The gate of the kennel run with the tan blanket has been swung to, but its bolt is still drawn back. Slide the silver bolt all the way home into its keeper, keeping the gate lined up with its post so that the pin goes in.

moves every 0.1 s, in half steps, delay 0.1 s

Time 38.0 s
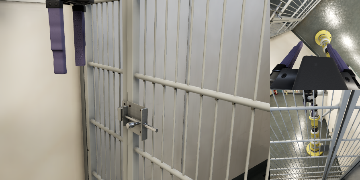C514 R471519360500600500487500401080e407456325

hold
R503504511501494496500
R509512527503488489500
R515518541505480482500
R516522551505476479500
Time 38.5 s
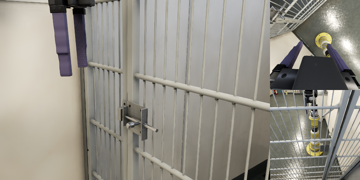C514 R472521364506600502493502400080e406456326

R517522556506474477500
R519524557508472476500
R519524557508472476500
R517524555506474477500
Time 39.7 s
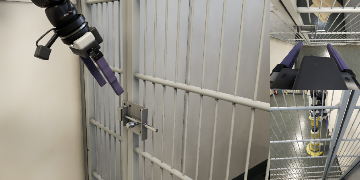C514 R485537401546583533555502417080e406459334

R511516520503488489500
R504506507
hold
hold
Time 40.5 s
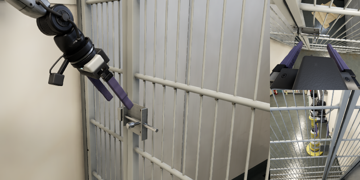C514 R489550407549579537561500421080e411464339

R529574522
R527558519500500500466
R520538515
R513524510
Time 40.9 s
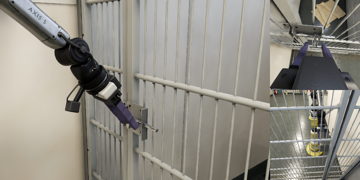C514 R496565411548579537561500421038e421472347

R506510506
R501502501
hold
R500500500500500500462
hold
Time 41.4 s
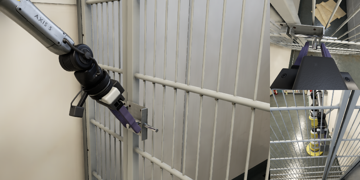C514 R497567412549579537561500421038e423475349

hold
hold
hold
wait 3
R505500509
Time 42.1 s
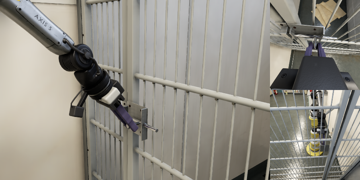C514 R497567412549579537561500421016e423475349

R508500517
R500500523
R487500524
R481498532503498500500
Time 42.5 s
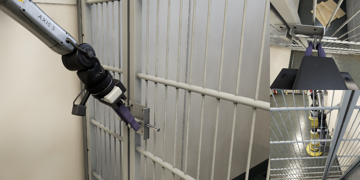C514 R498567414549579536560499420016e423476350

R481498529
R482498528
R484498527
hold
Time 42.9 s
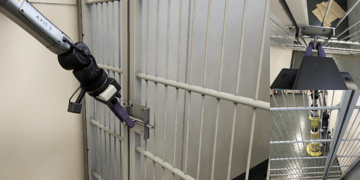C514 R494567419549579536561499420016e422476352

R497498511
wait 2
R497498511503498500523
hold
R497500506
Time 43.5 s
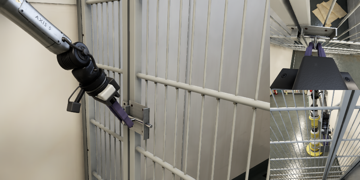C514 R493567420549579537561500421021e421477353

R499502501500500500500
R495492491500500500540
R485476478500500500540
R468460464500500500528
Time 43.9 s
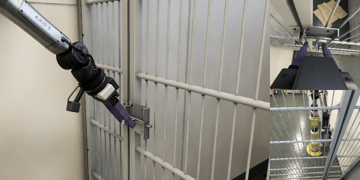C514 R492566420548579538561500421052e421476352

R447452454
R435454449
R430462448
R440472455
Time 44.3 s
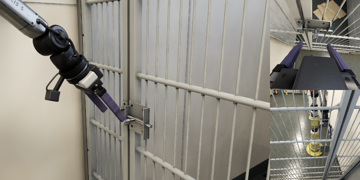C514 R482556411549579538561500421080e410467342

R457484467
R475492483
R490498493
hold
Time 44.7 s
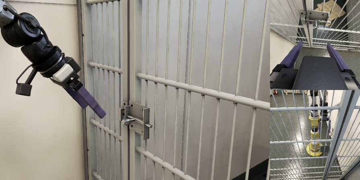C514 R472552403549579538561500421080e402462334

hold
hold
hold
hold
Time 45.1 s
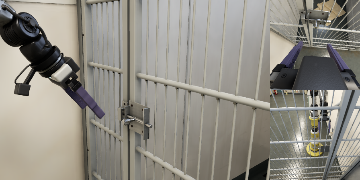C514 R472552403548579538561500421080e401462333

hold
hold
hold
hold
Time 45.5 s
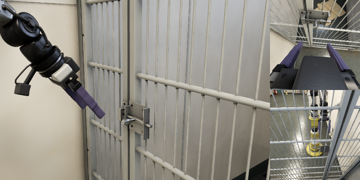C514 R472552403548579538561500421080e401462333

done
